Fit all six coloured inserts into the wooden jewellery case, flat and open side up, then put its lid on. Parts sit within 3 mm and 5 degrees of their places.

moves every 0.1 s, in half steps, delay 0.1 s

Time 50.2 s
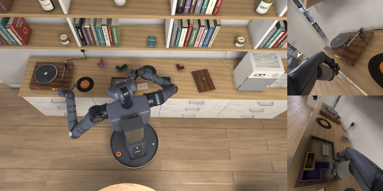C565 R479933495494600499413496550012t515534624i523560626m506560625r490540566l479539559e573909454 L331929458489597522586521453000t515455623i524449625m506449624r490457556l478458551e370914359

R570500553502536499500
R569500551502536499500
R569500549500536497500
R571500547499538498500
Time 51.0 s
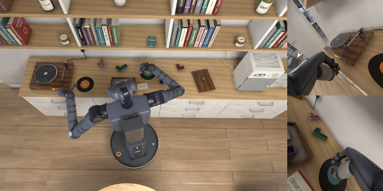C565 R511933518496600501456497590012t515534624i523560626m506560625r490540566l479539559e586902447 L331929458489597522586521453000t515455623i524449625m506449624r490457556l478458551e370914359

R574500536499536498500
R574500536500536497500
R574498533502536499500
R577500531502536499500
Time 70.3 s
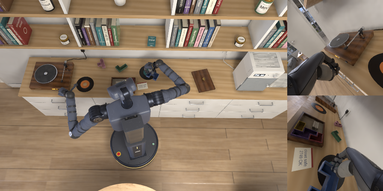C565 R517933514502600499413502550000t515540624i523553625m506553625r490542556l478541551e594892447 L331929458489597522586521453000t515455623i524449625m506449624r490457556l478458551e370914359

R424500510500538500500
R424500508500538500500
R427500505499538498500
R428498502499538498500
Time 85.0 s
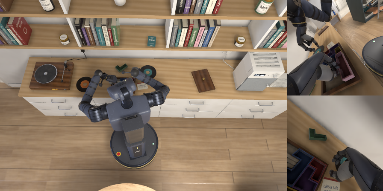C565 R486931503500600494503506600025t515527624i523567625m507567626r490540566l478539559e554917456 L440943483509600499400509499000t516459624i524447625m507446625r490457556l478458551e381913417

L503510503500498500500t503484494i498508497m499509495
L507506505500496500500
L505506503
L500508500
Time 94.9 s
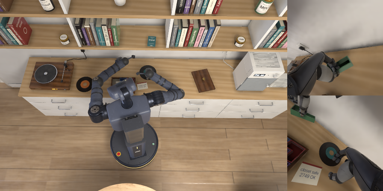C565 R518929499500600494503506600040t515519624i523575625m507574626r490540566l478539559e585907442 L455934536500600501549501413000t515460624i524447626m507446625r490457556l478459551e411878456

L495498504503536500500
L495498504503536500500
L494498502503538500500
L493498501502538499500
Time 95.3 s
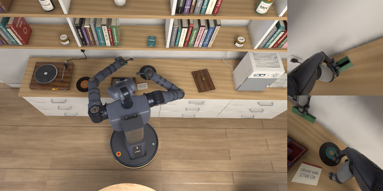C565 R518929499500600494503506600040t515519624i523575625m507574626r490540566l478539559e585907442 L454933537499600503523503403000t515460624i524447626m507446625r490457556l478459551e403878454

L493498498502536499500
L493500498504536499500
L493500498504536499500e464494489
L492498497502538499500
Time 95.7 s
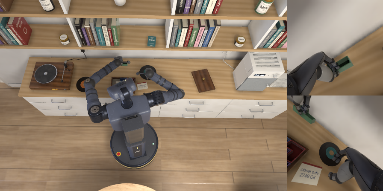C565 R518929499500600494503506600040t515519624i523575625m507574626r490540566l478539559e585907442 L453933537501600505499505400000t515460624i524447626m507446625r490457556l478459551e397879452

L490498495502538499500
L491498492503536497500
L488500489503536497500
L489500488503536497500
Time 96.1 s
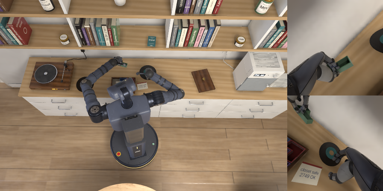C565 R518929499500600494503506600040t515519624i523575625m507574626r490540566l478539559e585907442 L451933536504600506468507406000t515460624i524447626m507446625r490457556l478459551e389878449

L488500486502536499500
L487498485502538499500
L486498483502538499500
L486500481503538497500
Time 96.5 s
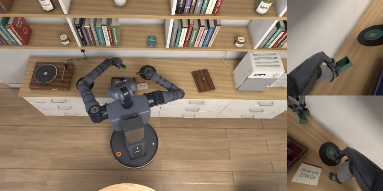C565 R518929499500600494503506600040t515519624i523575625m507574626r490540566l478539559e585907442 L448933532506600506443509418000t515460624i524447626m507446625r490457556l478459551e384878446

L485500476502538496500
L482500473500536497500
L481500472502536499500
L481500469502538499500
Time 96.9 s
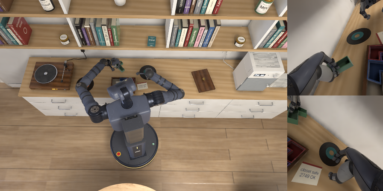C565 R518929499500600494503506600040t515519624i523575625m507574626r490540566l478539559e585907442 L445933528510599506425511434000t515460624i524447626m507446625r490457556l478459551e381880444

L481500463500538497500
L477502459500538497500e483508483
L475502453500538497500e480504483
L474500449500538497500
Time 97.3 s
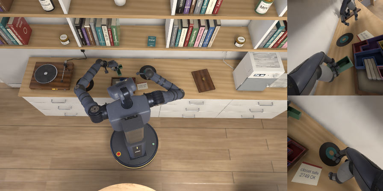C565 R518929499500600494503506600040t515519624i523575625m507574626r490540566l478539559e585907442 L440933518513599503409513461000t515460624i524447626m507446625r490457556l478459551e376882439

L471502440500538497500
L468504433500536497500
L466508431500534497500
L469514431499530498500
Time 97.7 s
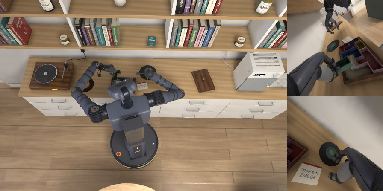C565 R518929499500600494503506600040t515519624i523575625m507574626r490540566l478539559e585907442 L434934504516599500402516488000t515460624i524447626m507446625r490457556l478459551e370885433

L478520450499522498500
L490530477t503486495i497508496l500499500
L499528496498502501500
L502520499
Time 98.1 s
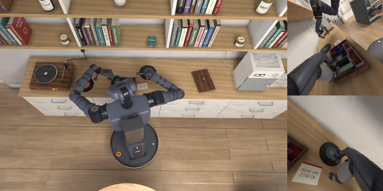C565 R518929499500600494503506600040t515519624i523575625m507574626r490540566l478539559e585907442 L431939497516599498401516497000t515460624i524447625m507446625r490457556l478458551e368887429

L500508500
hold
hold
L500500500
hold
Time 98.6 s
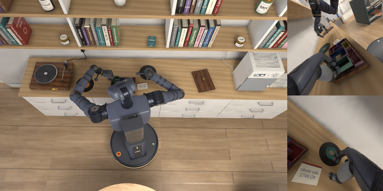C565 R518929499500600494503506600040t515519624i523575625m507574626r490540566l478539559e585907442 L431941497516599498401516497000t515460624i523447625m507446625r490457556l478458551e369888429

L500502500502502499500
L501504502504502499500e497496500
L501506502506502500500
hold
hold
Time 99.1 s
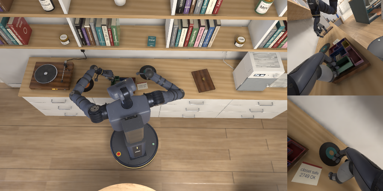C565 R518929499500600494503506600040t515519624i523575625m507574626r490540566l478539559e585907442 L431942497516599500401516499000t515460624i523447625m507446625r490457556l478458551e368888429

hold
L499500498502500499500
L500502497
L500508497
L502512499
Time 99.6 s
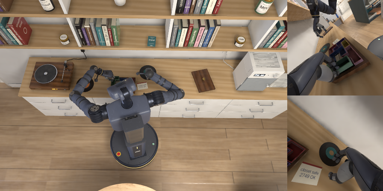C565 R518929499500600494503506600040t515519624i523575625m507574626r490540566l478539559e585907442 L431942497516599501401516499000t515460624i523447625m507446625r490457556l478458551e368888429

L503510497
L506506495
L503506495
L500508497
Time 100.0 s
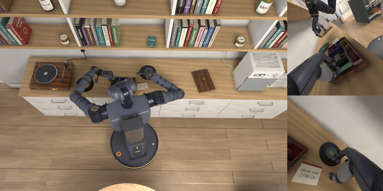C565 R518929499500600494503506600040t515519624i523575625m507574626r490540566l478539559e585907442 L432944496516599501401516499000t515460624i523447625m507446625r490457556l478458551e368889428

L500512500
L498516501
L498510501
hold
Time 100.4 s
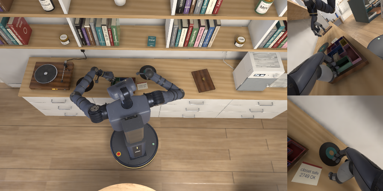C565 R518929499500600494503506600040t515519624i523575625m507574626r490540566l478539559e585907442 L431947496516599501401516499000t515460624i523447625m507446625r490457556l478458551e369891428

hold
Lt502487495i499508497m499508496
L500500500t501490497i499506498m499506497
L500502500t500497499i500502499m500502499
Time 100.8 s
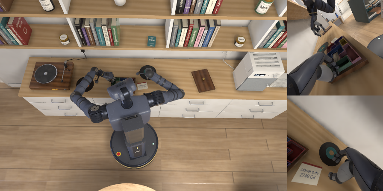C565 R518929499500600494503506600040t515519624i523575625m507574626r490540566l478539559e585907442 L432947496516599501401516499000t515460624i524447625m507446625r490457556l478458551e369891428

L502504499t500501500i499499500m500499500
Lt500502500i500498500m500498500
L500502500t500503500i500497500m500497500
Lt500504500i500496500m500496500
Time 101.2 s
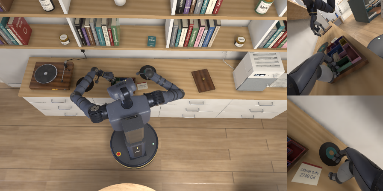C565 R518929499500600494503506600040t515519624i523575625m507574626r490540566l478539559e585907442 L432947496516599501401516499002t515461624i524445625m507444625r490457556l478458551e369891428

hold
Lt500505500m500498500
hold
R501500502 Lt500505501
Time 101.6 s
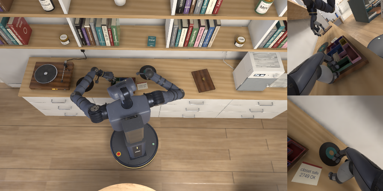C565 R518929499500600494503506600040t515519624i523575625m507574626r490540566l478539559e585907442 L432948496516599501401516499007t515463623i523441625m507441625r490457556l478458551e369891428

R515502505500506500500 L500496500
R535502512503512500500 L500490500
R562504520503518500500 L500478500t501502501
R586506526502524499500 L500464500t500499500i500499500m500499500r500502504l501502503
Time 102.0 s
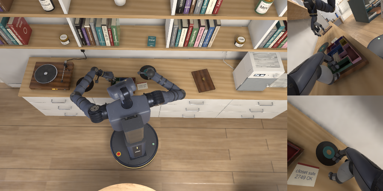C565 R525930501499600495511505599040t515519624i523575625m507574626r490540566l478539559e589905439 L432945496516599501401516499012t515468624i523441625m507441625r490457556l478458551e369890428

R600508527503528500500 L500452500r500501504l500501503
R606508524503528500500 L500446500m499499500r500502507l501502506
R608508520502526499500 L500456500l500501504
R608506517502524499500 L500470500r500500503
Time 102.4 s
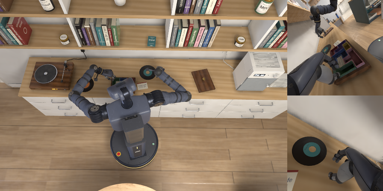C565 R548932507498600496531504595040t515519624i523575625m507574626r490540566l478539559e599896430 L432935496516599502401516499011t515466624i523440625m506440625r490459563l478460556e366886428

R608506512502524499500e534460457 L500486500r500500502l500500502e496488501
R609506509502522499500 Lr500500502
R609506506502520499500 Ll501500502
R609504503502520499500 Lr500500502
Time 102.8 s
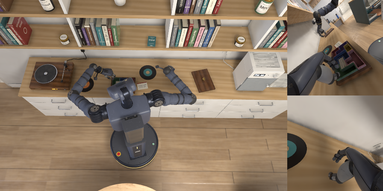C565 R569933509498600497545503589040t515519624i523575625m507574626r490540566l478539559e604891423 L432933496516599501401516499011t515466624i524440625m506440625r490459565l478460558e366884429

R609502500503518497500
R609500500502516496500
R609500497500516497500
R610500495502516499500e502500475
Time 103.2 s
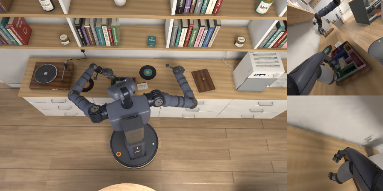C565 R596933510499600499557502582040t515519624i523575625m507574626r490540566l478539559e605891412 L432933496516599501401516499011t515466624i524440625m506440625r490459566l479461559e366885429

R608502490502514499500e503496479
R608500490500514497500
R607500489500512497500
R606502487502512499500
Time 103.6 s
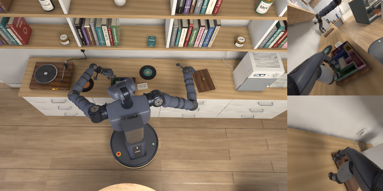C565 R620933508499600499565501576040t515519624i523575625m507574626r490540566l478539559e606891409 L432933496516599501401516499011t515466624i524440625m506440625r490459566l479461559e366885429

R607502486502512499500
R609502485502510499500e505488503
R607506483502510499500
R602512483500508497500
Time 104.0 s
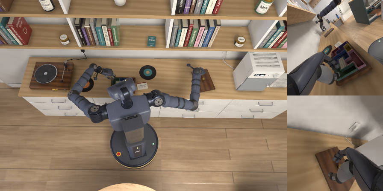C565 R644934505499600500571501570040t515519624i523575625m507574626r490540566l478539559e606889409 L432933496516599501401516499011t515466624i524440625m506440625r490459566l479461559e366884429

R583522486500506497500
R560530490499506498500
R532528494
R509518498502500499500
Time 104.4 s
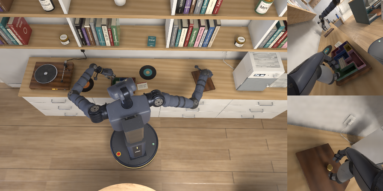C565 R657940503499600500574501567040t515519624i523575625m507574626r490540566l478539559e607888413 L432933496516599501401516499011t515466624i524440625m506440625r490459566l479461559e366885429

R500510500 L499500498
hold
hold
hold
R497510500
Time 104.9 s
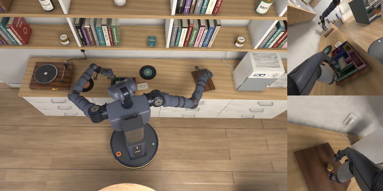C565 R658941503500600500574500568040t515519624i523575625m507574626r490540566l478539559e606889413 L432933496516599501401516499011t515466624i524440625m506440625r490459566l479461559e366885429

R497524500
R500534500
R500538500
R500530500e500502506
